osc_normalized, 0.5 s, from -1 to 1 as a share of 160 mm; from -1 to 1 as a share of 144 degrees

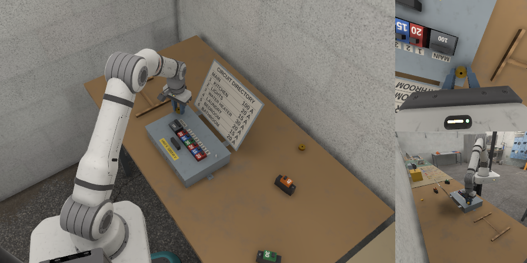R 568 -343 942, 0 0 -100, 74 67 0, 27. Base. Camera -388 -218 2019, 60 -13 -79, -24 -97 -2

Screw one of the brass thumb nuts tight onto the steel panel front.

[-0.002, -0.001, -0.037, 0.000, -0.001, -0.007, 0.69, 0.000, 0.000, 0.000]
